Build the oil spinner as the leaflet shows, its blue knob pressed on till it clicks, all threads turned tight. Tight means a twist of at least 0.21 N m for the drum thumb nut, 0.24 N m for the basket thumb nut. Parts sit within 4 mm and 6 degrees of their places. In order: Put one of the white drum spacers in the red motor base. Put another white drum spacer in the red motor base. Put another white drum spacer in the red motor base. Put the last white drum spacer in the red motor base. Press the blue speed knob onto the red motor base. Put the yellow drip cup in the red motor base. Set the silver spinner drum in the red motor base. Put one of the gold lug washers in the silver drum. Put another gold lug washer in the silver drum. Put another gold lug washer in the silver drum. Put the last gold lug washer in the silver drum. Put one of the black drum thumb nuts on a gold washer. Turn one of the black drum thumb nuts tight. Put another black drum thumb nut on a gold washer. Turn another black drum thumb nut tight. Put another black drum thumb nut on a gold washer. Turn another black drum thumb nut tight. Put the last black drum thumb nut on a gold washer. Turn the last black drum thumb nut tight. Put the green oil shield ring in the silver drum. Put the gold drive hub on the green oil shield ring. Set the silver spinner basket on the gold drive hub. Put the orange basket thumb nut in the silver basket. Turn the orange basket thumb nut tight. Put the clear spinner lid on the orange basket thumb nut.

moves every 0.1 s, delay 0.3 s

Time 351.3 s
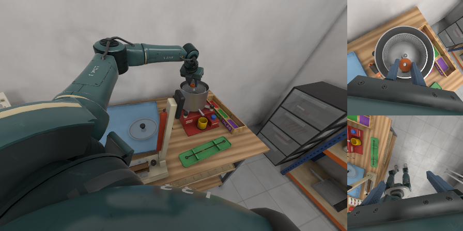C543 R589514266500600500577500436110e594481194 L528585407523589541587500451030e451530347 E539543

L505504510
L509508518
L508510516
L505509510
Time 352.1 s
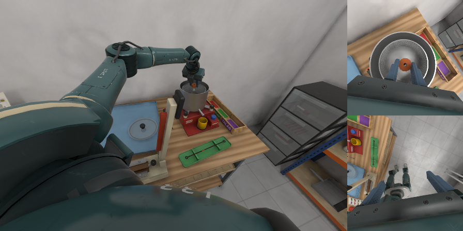C543 R589514266500600500577500436110e594481194 L532590414523589541587500451030e458533348 E539543

L500505500
hold
hold
hold
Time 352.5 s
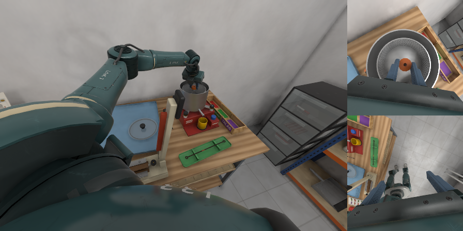C543 R589514266500600500577500436110e594481194 L532593414523588541587500451030e458534348 E539543

L500501500
L500502500500500500510
L500502500500500500507
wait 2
L499500499
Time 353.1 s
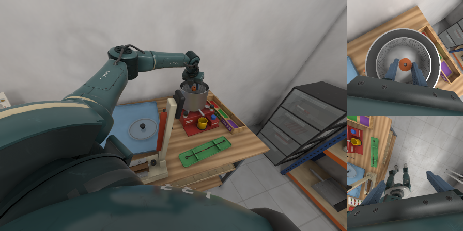C543 R589514266500600500577500436110e594481194 L532594414523588541587500451039e458534348 E539543

L497500494
L496500489
L498500489
L504500494
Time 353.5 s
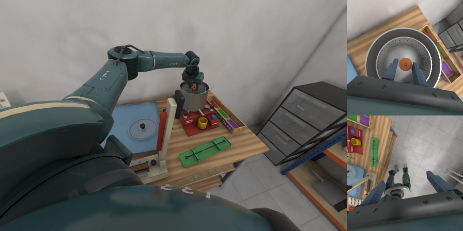C543 R589514266500600500577500436110e594481194 L531594413523588541587500451037e457534348 E539543

L511500511
L516500525
L509500523
L494500511
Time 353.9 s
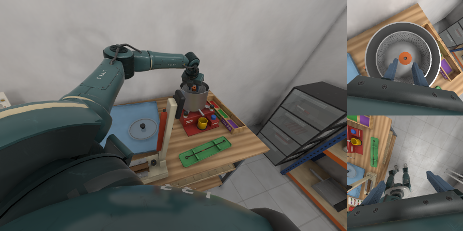C543 R589513266500600500577500436110e594481194 L531594411522589541587500451038e455534348 E539543

L483500491
L482499475
L490500477
L505500490e501494499
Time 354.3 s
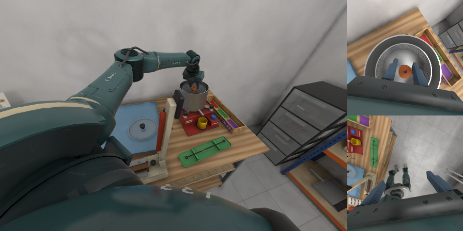C543 R589514266500600500577500436110e594481194 L531594416523588540587500451038e459535348 E539543

L517500509
L518500525
L508501522
L494500511
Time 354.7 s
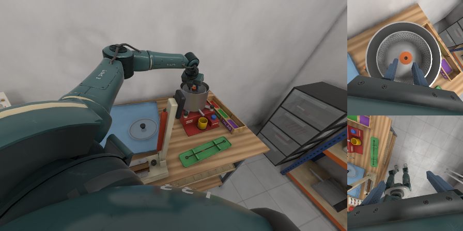C543 R589513266500600500577500436110e595481194 L531594411523588541587500451038e455534348 E539543

L483500491
L481500475
L489500478
L504500490
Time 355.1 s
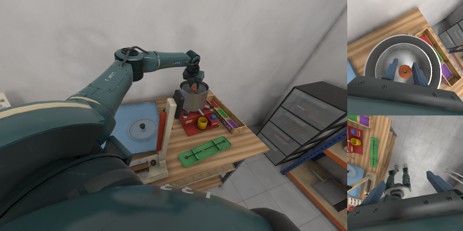C543 R589514266500600500577500436110e594481194 L532594417523588540587500451038e462536348 E539543

L516500510
L518501525
L508501522
L493501510
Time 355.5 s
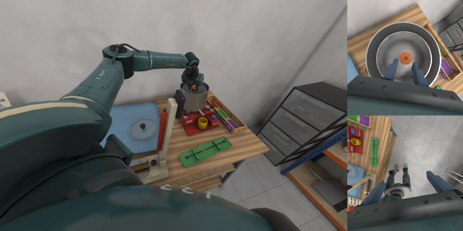C543 R589513266500600500577500436110e595481194 L531594411523588541587500451038e455534348 E539543

L483500491
L481499475
L490499477
L505500490
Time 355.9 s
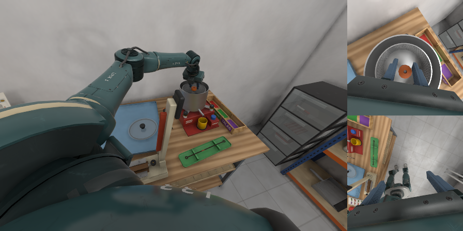C543 R589514266500600500577500436110e594481194 L532594416523588540587500451038e459535348 E539543

L517500510500500500500
L518501525
L508500522
L494500510
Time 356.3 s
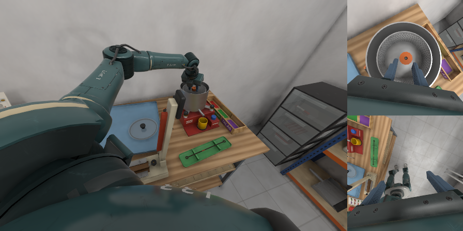C543 R589514266500600501577500436110e595481194 L532594412523588541587500451038e458535348 E539543

L483500491
L481500475e466489500
L489500477
L504500490
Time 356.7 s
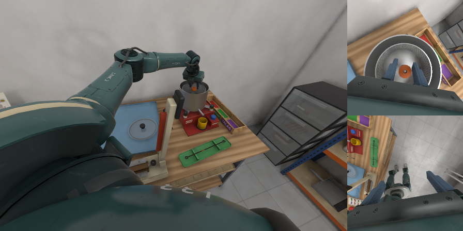C543 R588514266500600500577500436110e594481194 L532594416524588541587499450038e459536348 E539543

L517501510
L518501525
L507500521
L496500512
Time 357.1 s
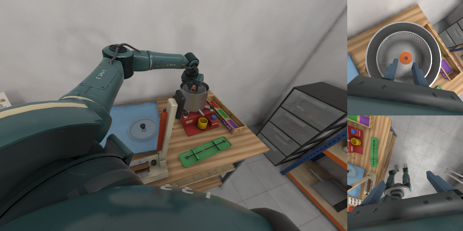C543 R589514266500600500577500436110e595481194 L532594412523588541587500451038e458534348 E539543

L492500506
hold
L496500502
hold
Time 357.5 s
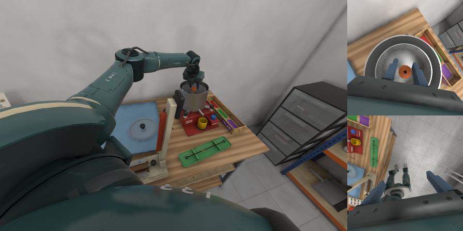C543 R589514266500600500577500436110e594481194 L533594418523588540587500451038e463536348 E539543

L495500500
L488500487
L482500474
L489500477
L503500490
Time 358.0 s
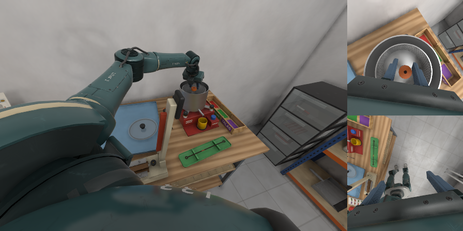C543 R589514266500600500577500436110e594481194 L533594418524588541587499451038e462536348 E539543

L516500510
L518501525
L508501522
L494500510
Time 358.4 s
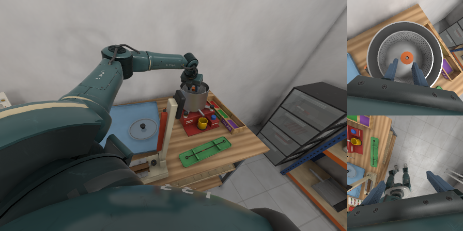C543 R589514266500600500577500436110e595481194 L531594411523588541587500451038e458535348 E539543

L483500491
L482499475
L490500477
L504500489e500494499
